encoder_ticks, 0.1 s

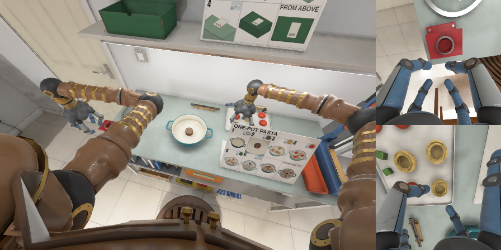R joints 44 83 -107 90 82 -73 -78, 729 -253 84, 1 0 -100, -59 81 0, 65, tips 0 -43 179, 144 0 160, 0 43 179, -146 0 158. L joints -6 67 86 108 -69 -101 21, 475 648 171, 0 0 -100, 50 -87 0, 54, tips 0 37 179, 36 0 179, 0 -36 179, -36 0 179. Torso joints 444. Base. Camera 111 11 819, 58 9 -81, 15 -99 0
2547,2988,836,3068,2980,1216,1163,65,0,-43,179,144,0,160,0,43,179,-146,0,158,1980,2816,3022,3277,1258,902,2285,54,0,37,179,36,0,179,0,-36,179,-36,0,179,444,0,0,2048

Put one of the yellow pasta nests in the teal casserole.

2557,2989,833,3075,2980,1216,1160,66,0,-43,179,147,0,157,0,43,179,-146,0,158,1980,2816,3022,3277,1258,902,2285,54,0,37,178,37,0,178,0,-37,178,-37,0,178,443,0,0,2048
